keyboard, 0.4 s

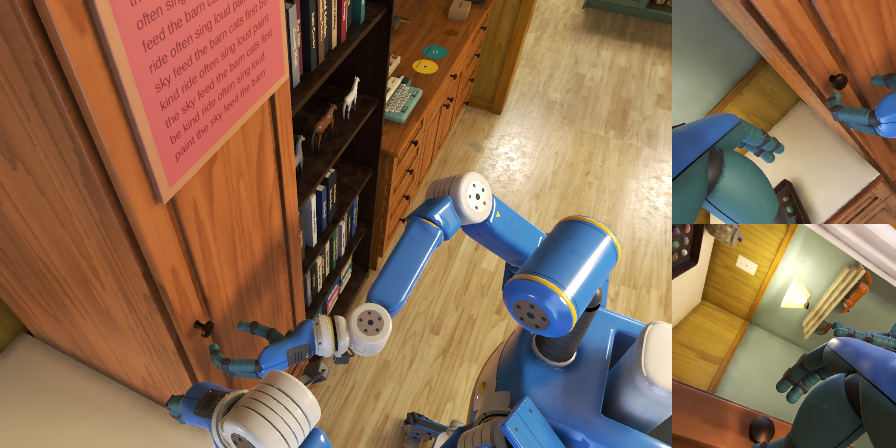R -163 762 418, -88 17 43, -47 -25 -85, 54, tips 15 12 125, 21 82 126, 4 81 126. L -142 696 251, 0 100 0, 89 0 -46, 96, tips 15 12 123, 21 -106 124, 4 -106 125. Base. Camera 2079, 1 75 66, 100 -1 0

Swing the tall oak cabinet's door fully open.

R> a28 r1 w15 x15 thumb 0 4 0 index 0 -6 0 middle 0 -7 0
